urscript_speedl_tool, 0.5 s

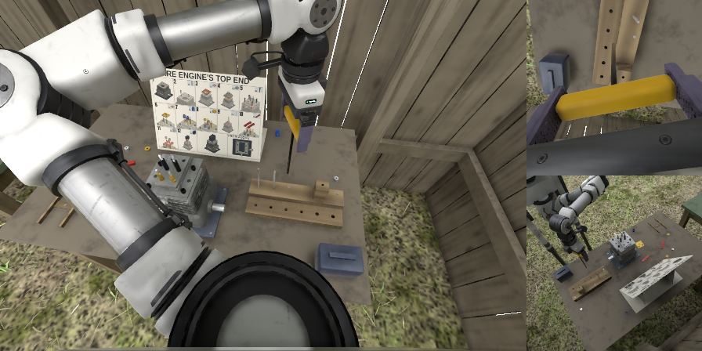R 65 336 367, 1 100 0, -23 1 97, 99. Base. Head 0 54. Camera 694, 0 81 59, 100 0 0

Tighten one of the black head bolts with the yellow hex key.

speedl(in_tool([0.204, 0.032, -0.003, 0.00, 0.00, -2.10]), a=5)
rq_move(48)
set_base([0.000, 0.000, 0.000])
set_head([0.00, 0.00])
